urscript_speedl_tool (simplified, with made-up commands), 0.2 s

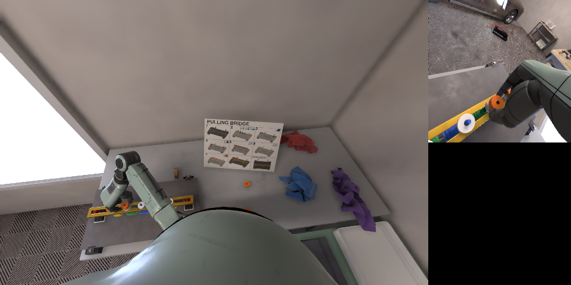R -410 814 261, 0 100 0, -77 0 -64, 15, tips 20 31 149, 20 79 150, 8 52 88, -13 48 78. Base. Head 10 53. Camera 948, 0 80 61, 100 0 0

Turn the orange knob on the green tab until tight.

speedl(in_tool([0.001, -0.003, 0.001, 0.00, 0.00, 0.63]), a=5)
rq_move(255)
set_thumb([0.001, 0.024, -0.009])
set_index([0.004, -0.024, -0.011])
set_middle([0.000, 0.002, -0.011])
set_ring([0.000, 0.000, -0.009])
set_base([0.000, 0.000, 0.00])
set_head([0.00, 0.00])
